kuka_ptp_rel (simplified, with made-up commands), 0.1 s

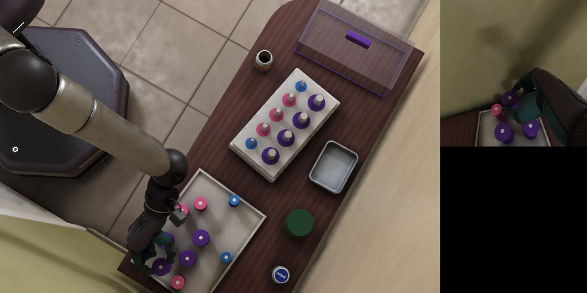R joints -7 66 11 73 96 -61 9, 718 -19 125, 67 -17 -72, -24 -97 0, 18, tips 15 24 124, 15 70 125, 6 44 69, -10 40 62, -21 40 56. Torso joints 789. Base. Camera 785 86 1463, -13 12 -98, 67 75 0

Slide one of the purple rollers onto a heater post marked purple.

PTP_REL {A1 -1.39, A2 -1.18, A3 0.60, A4 0.99, A5 -0.50, A6 0.11, A7 -0.41}
GRIP(3.8)
SET_middle({middle_x 0.0, middle_y 0.0, middle_z -1.8})
SET_ring({ring_x 0.0, ring_y 0.0, ring_z -0.9})
SET_little({little_x -0.6, little_y -0.6, little_z -1.2})
